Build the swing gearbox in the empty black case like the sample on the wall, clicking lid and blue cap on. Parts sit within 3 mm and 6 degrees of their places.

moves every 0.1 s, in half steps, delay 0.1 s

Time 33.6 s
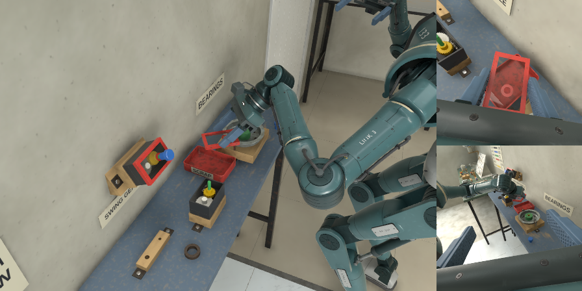C539 R598594517428525435432492573110e672644571 L498651441432571479471500596057e550627381

L489496440500462498500e492462486
L487494438500462500500e492460488
L487494440498462500500e492462490
L489494442500462500500e494462490
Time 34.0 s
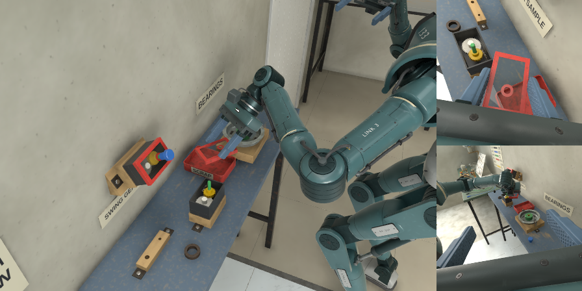C539 R598594517428525435432492573110e672644571 L495649428441571461445501583057e549619378

L491494440500462500500e498470490
L491496440500462500500e500480492
L489500440500462500500e498480496
L489502442500462500500
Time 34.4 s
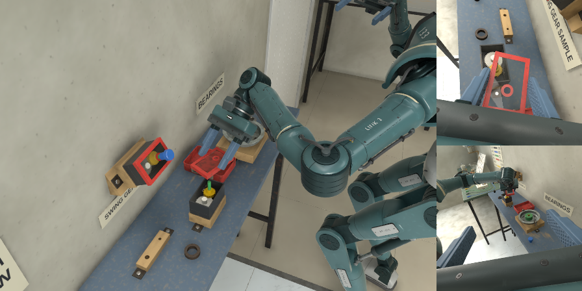C539 R598594517428525435432492573110e672644571 L493649416453571447426500567057e549614376

L491506446500464500500
L495512456498470500500
L497516470498476500500e496496504
L498516486500484500500e496494504
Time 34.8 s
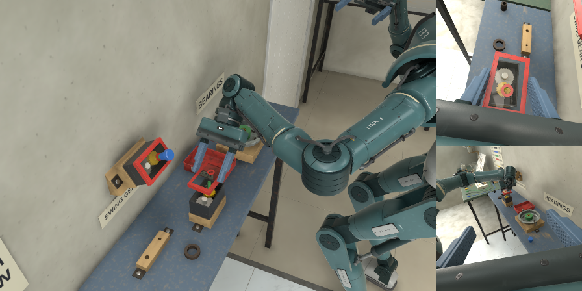C539 R598594517428525435432492573110e672644571 L492650405468570437411501546057e549613376

L500508496
hold
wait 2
L498502500
L498504498498500500500
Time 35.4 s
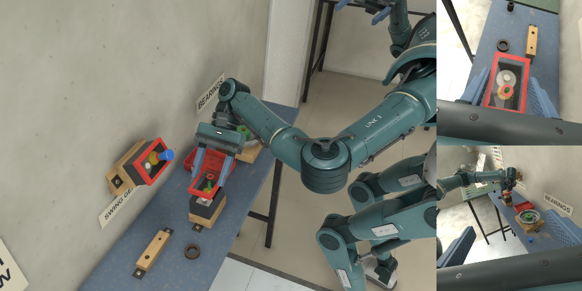C539 R598594517428525435432492573110e672644571 L492652404471571436409500542057e548612376

L498508498
L498510498
L496510498
L496510498
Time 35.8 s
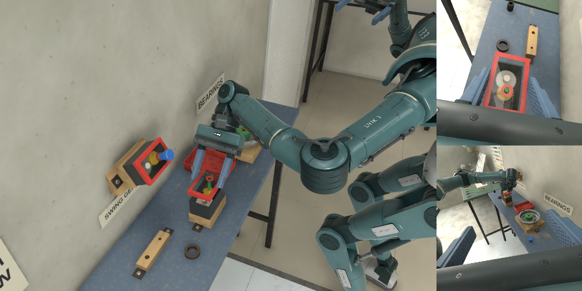C539 R598594517428525435432492573110e672644571 L491653404471570435409501542057e548613376

L498512498
L500512500496500500500
L500510502492500498500
L500508504492500496500
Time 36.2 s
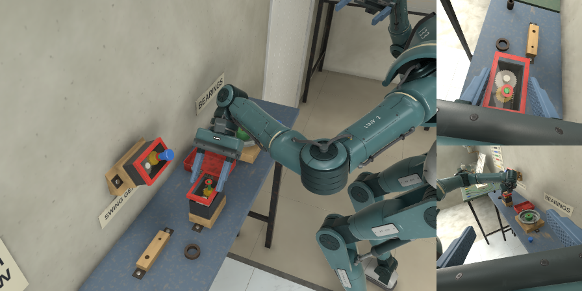C539 R598594517428525435432492573110e672644571 L491656403471569434409501542057e548613377

L498508504494500496500
L500508504496500496500
L500508502e494496508
L500508500e496490502
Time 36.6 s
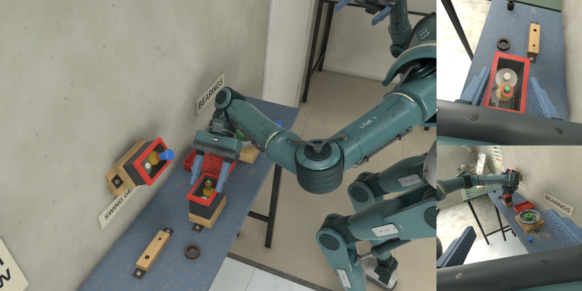C539 R598594517428525435432492573110e672644571 L491658404473567431409506542057e547616380

L502504494500500500500e500490496
L504502490e502490492
L502506490502500500500
L502508494504500502500
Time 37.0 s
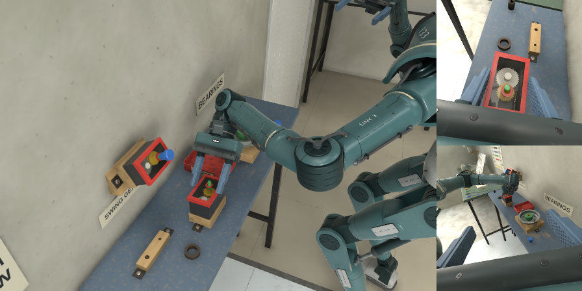C539 R598594517428525435432492573110e672644571 L491659404473567431409506542057e547613379

L500508496506500504500
L500510498506500504500
L500510500504500504500
L500512502502500502500
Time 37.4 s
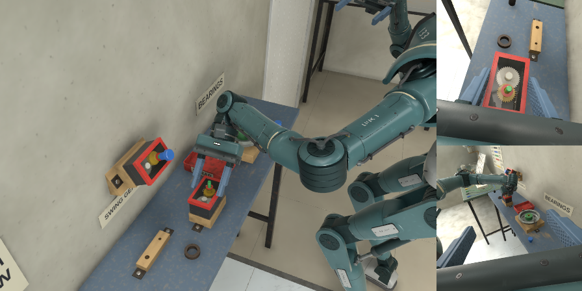C539 R598594517428525435432492573110e672644572 L491660403471569434409502542057e548613377

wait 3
L498506502
L498502500
L498496500502502500500
L500492500
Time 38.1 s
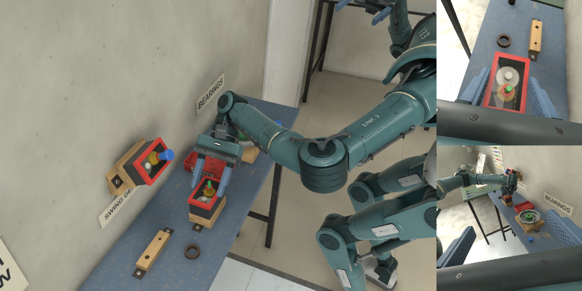C539 R598594517428525435432492573110e672644571 L491660403470570435409501542057e548612377

L500488500
L500490500504500502500
L502494496508500504500
L502500494510500506500
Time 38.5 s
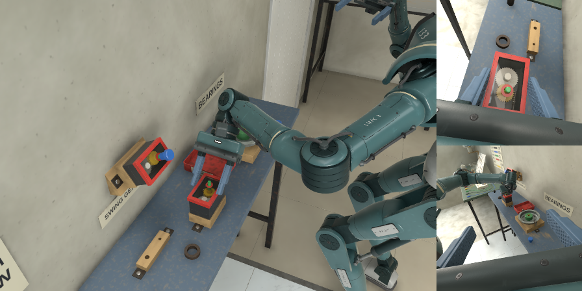C539 R598594517428525435432492573110e672644572 L491658403469571437409498542057e549611375

L502504496508500504500
L500506500
L498506504
L498504508
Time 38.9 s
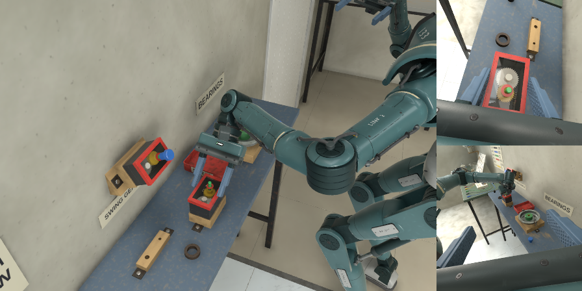C539 R598594517428525435432492573110e672644572 L491659403468572439409494542057e550610374

L496504512500500500500
L496506510498500498500
L496506506496502498500
L498508504496500498500
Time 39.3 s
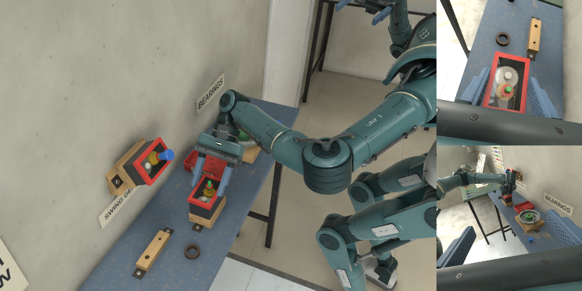C539 R598594517428525435432492573110e672644571 L491660403469571437409497541057e548612376

L498510502496500496500
L498510500
L498512500498500498500
hold
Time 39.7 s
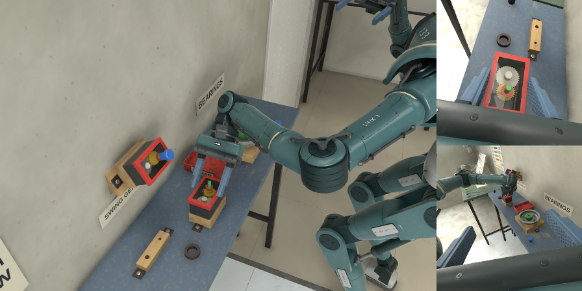C539 R598594517428525435432492573110e672644571 L491660403470570435409500541057e548613377

L500512500
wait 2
L498510500
L498506500
L498500500
L500496500
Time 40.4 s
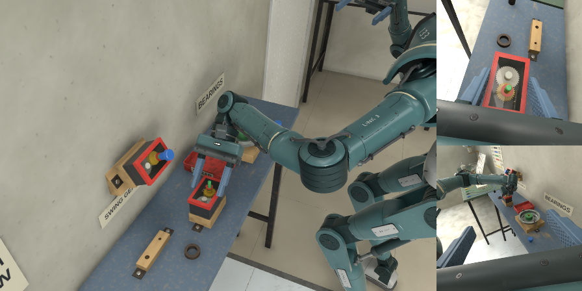C539 R598594517428525435432492573110e672644571 L491660403471569434409501541057e548613377

L500492500
L498488500
L498490502498500498500
L498494504492500496500
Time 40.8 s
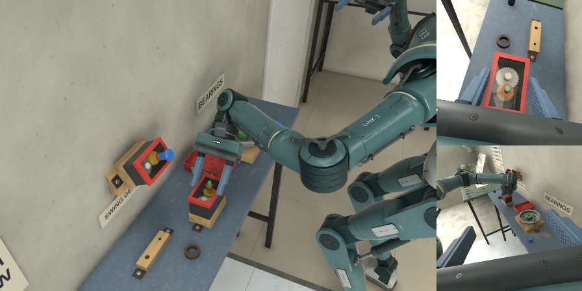C539 R598594517428525435432492573110e672644572 L491658403471570435409501541057e548612377

L498498506488500494500
L498502506
L500506502
L502506496
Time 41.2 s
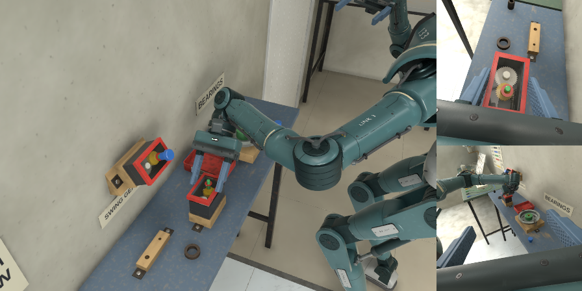C539 R598594517428525435432492573110e672644572 L490658405473567431409506541057e546614380

L502504490
L504502488
L504504488
L502506494502500502500
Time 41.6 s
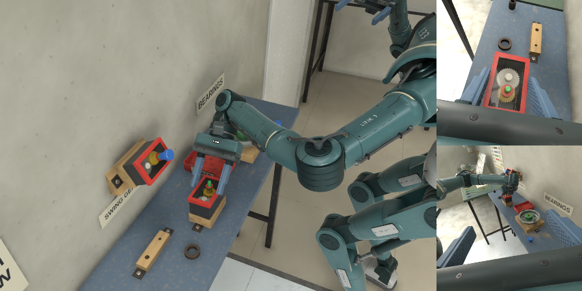C539 R598594517428525435432492573110e672644571 L491659403473567431409506541057e547613379

L500508494504500502500
L500512496506500504500
L500512498504500504500
L498510500502500502500
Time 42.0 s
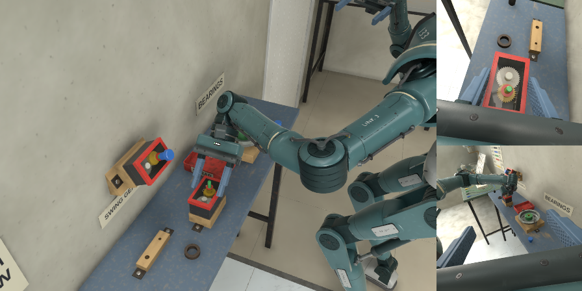C539 R598594517428525435432492573110e672644571 L491660403470569434409501542057e548613377

L498512502
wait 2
L498520500
L498526500
L498530500
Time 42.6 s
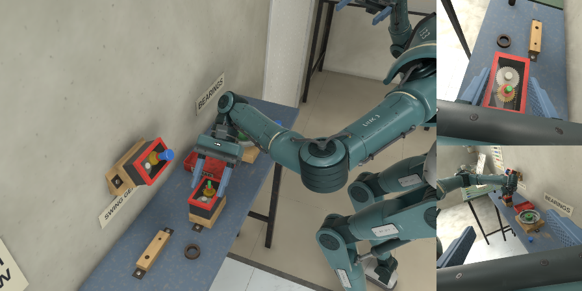C539 R598594517428525435432492573110e672644571 L491660403470569434409500541057e548613377

L498532500
L498534500504502498500
hold
hold
L498518500
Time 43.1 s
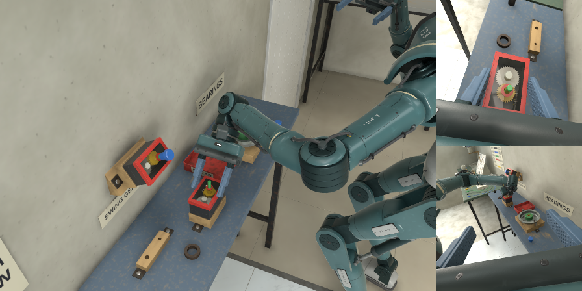C539 R599594518428525435432492573110e672644571 L491660403470568433409500541057e548613377

L498506500
L498500500
L498496500
hold
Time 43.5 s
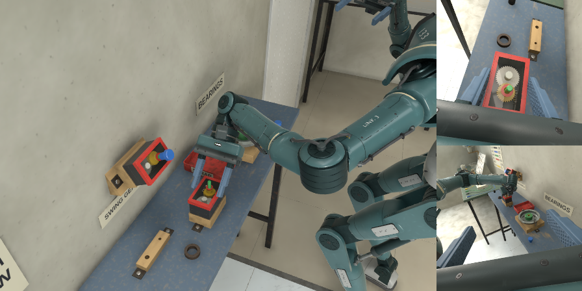C539 R598594517428525435432492573110e672644572 L491660403470569434409500541057e548613377

hold
L498498500500502498510
hold
hold
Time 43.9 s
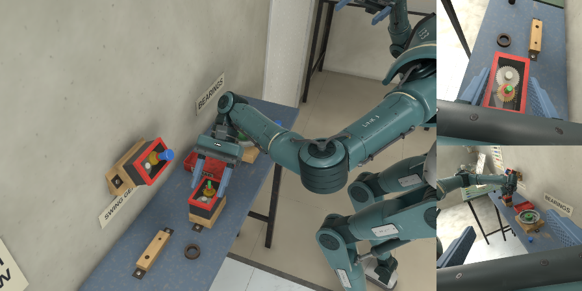C539 R598594517428525435432492573110e672644572 L491660403470569434409500542063e548613377

hold
L500502502500500500500
hold
hold
hold
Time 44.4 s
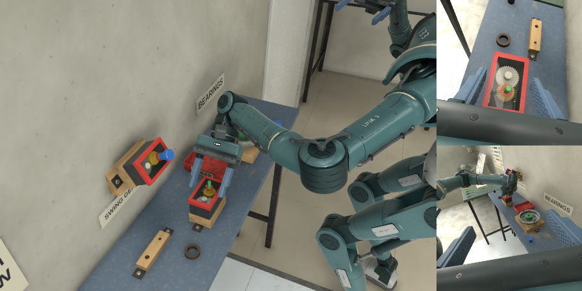C539 R598594517428525435432492573110e672644572 L491660403470570435409501542067e548613377

L500480500500502500500
L500460502500508500500
L504456510500518502500
L510464518500528500500
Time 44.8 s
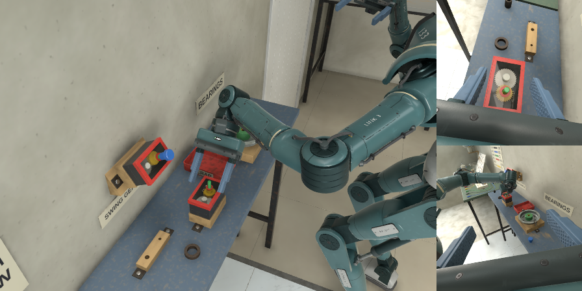C539 R598594517428525435432492573110e672644572 L491654404466570437412500548067e548610375

L517478532500536500500
L523492542498538502468
L527500547498538502500
L527504549500538500500
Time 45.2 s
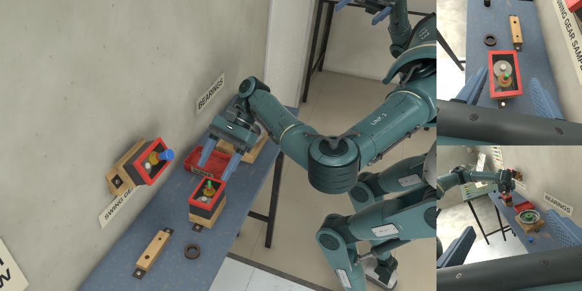C539 R598594517428525435432492573110e672644572 L495651412451569446426500567060e550608372

L527506549500536500500
L529508549500536500500
L529508549500538502500
L529508549500538502500
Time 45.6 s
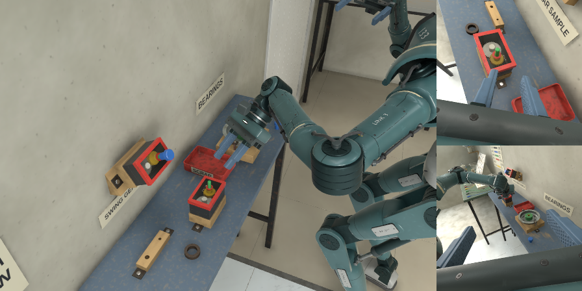C539 R598594517428525435432492573110e672644572 L501652422438568462448500585035e551607371

L529508549500536500500
L529508549500536500500
L529508551500538502500
L531506551500538502500
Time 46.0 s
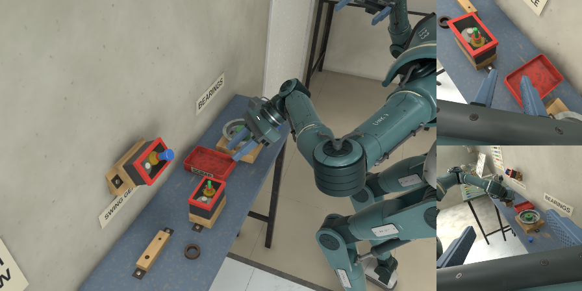C539 R598594517428525435432492573110e672644572 L508654434428568483477500597035e552607370

L531506551500538502500
L531508551500538500500
L533508551500538500500
L533506551500538502500
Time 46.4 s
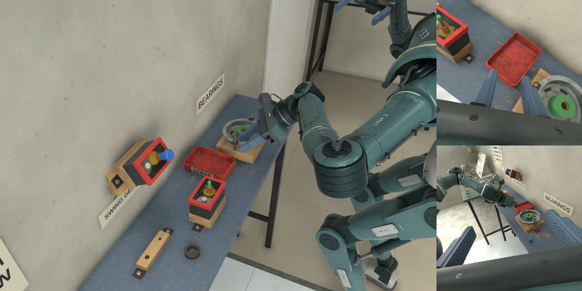C539 R598594517428525435432492573110e672644572 L514655444426567501502501600035e553608369

L533506551502538502500
L533508551502538500500
L533508551500538500500
L535508551500538502500
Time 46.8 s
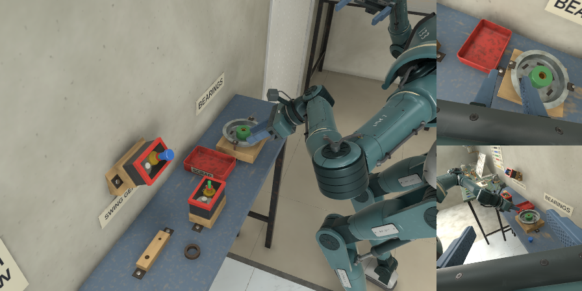C539 R598594517428525435432492573110e672644572 L522657457429566524533501594035e553609369

L537506549502538500500
L535506549502538500500e498498506
L535506549500538502500
L535506551502538502500
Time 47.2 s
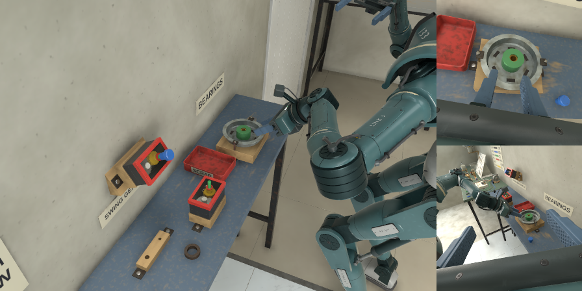C539 R598594517428525435432492573110e672644571 L530659468439566544559501581035e552610370

L537508549502538500500
L537508547500538500500
L537508547500538500500
L537508549502538500500
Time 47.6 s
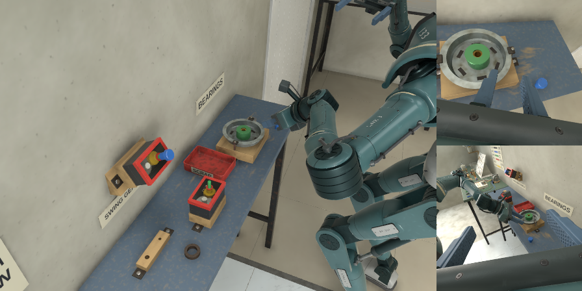C539 R598594517428525435432492573110e672644571 L537660477451565558577501564035e551611372

L537510547502536500500
L537514545502536500500
L533518539502534500500
L527522531502530500500
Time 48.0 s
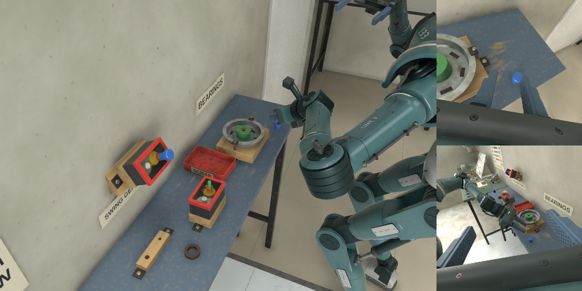C539 R598594517428525435432492573110e672644571 L545663487469565570591500541035e550615375

L518520520502524500500
L508516508500516500500
L504508502
hold
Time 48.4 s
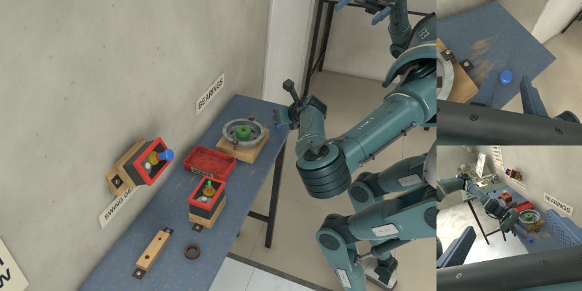C539 R598594517428525435432492573110e672644571 L548667491480564574597500526035e549617377

hold
hold
L498512510
L494522520e490514522
L494528522
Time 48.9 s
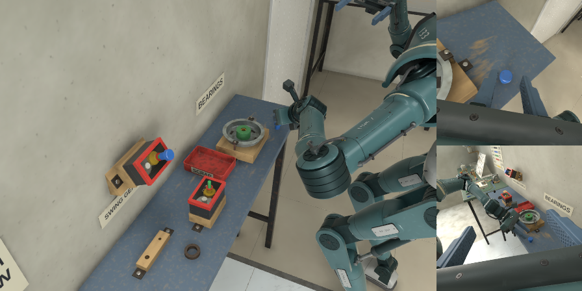C539 R598594517428525435432492573110e672644571 L548669492480564574597500526035e548618379

L494528520
L494528512
L494522506
L498512502
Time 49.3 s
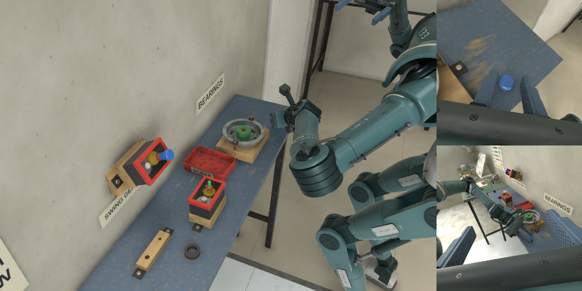C539 R598594517428525435432492573110e672644571 L546674495480564574597500526035e547621382

L500504502
hold
L500500500500500500464
hold
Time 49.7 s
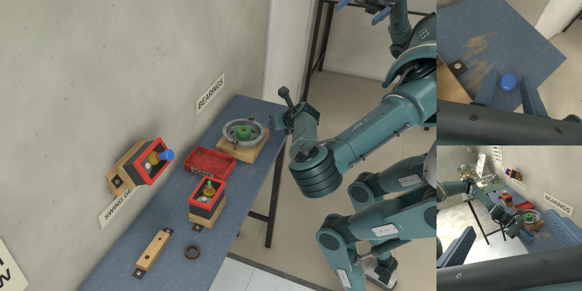C539 R598594517428525435432492573110e672644571 L546676496480564574597500526035e547622383

hold
hold
hold
hold
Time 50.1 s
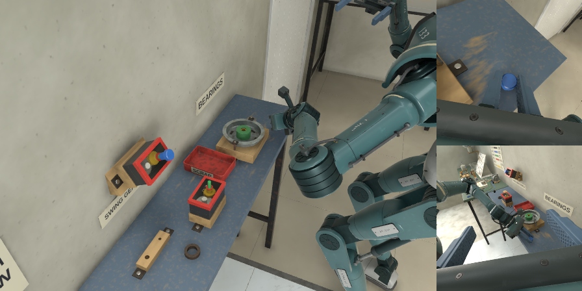C539 R598594517428525435432492573110e672644571 L546676496480564574597500526022e547622383

L498476500500496500500
L498450498500492500500
L494430492500484500500
L486420482500478500500
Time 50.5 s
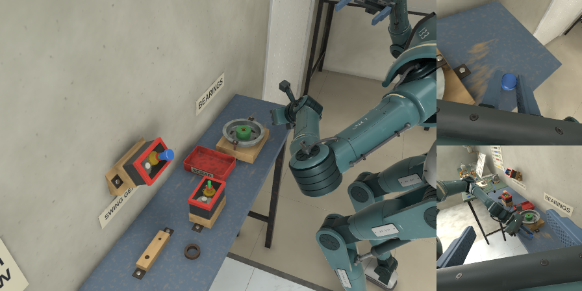C539 R598594517428525435432492573110e672644571 L546669495477564573595500530022e547621382

L469430455500474500500
L453446429500472500500
L444464411500470500500
L440480407500470500500
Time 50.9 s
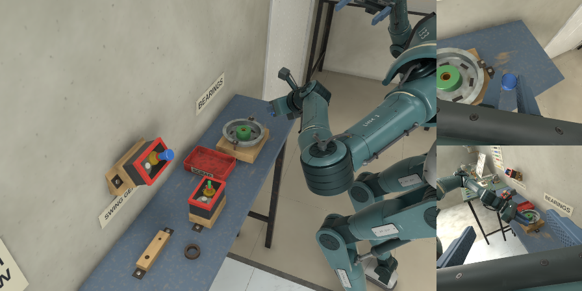C539 R598594517428525435432492573110e672644571 L538654484463564567587500549022e549612375

L438488405500470500500
L438488403500470500500
L440488405498472500500
L438488405498472500500e557446461
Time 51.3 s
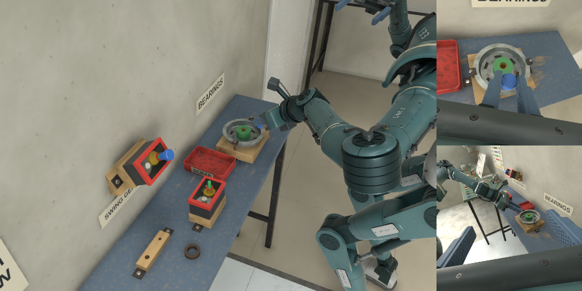C539 R598594517428525435432492573110e672644571 L525651463449564557574500567022e560596361

L438488401500470500500
L438488403500470500500
L440488403500470500500
L438488403500470500500
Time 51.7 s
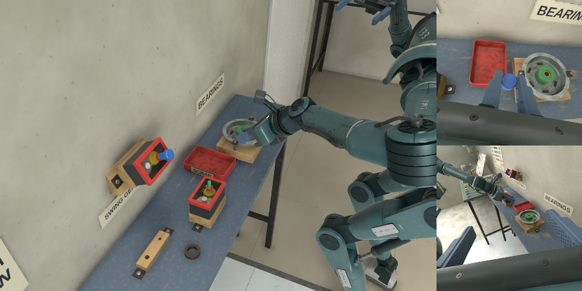C539 R598594517428525435432492573110e672644571 L510648439436564543556500583022e575583353

L440488403500470500500
L440490401498470500500
L442494405498472500500
L448502415500474500500
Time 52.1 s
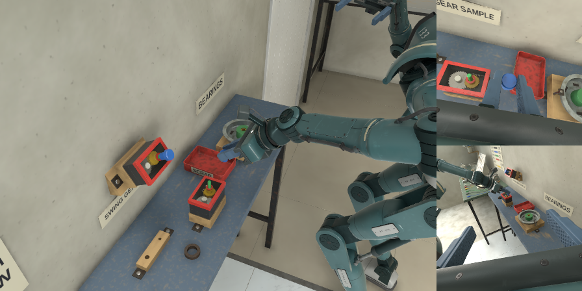C539 R598594517428525435432492573110e672644571 L497646417429564528537500593022e582578351

L463514439500480500500
L479522464500486500500
L490516486
hold
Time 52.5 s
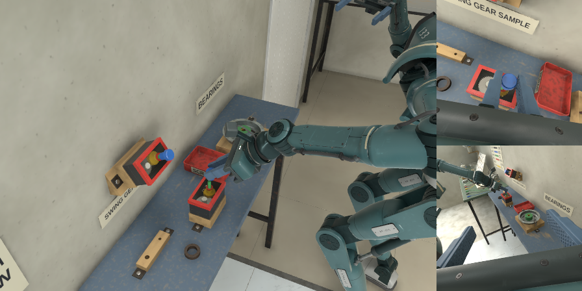C539 R598594517428525435432492573110e672644571 L492649408426564520526500596022e581580351

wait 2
L500500500
L496502496
L496504496
L496504498
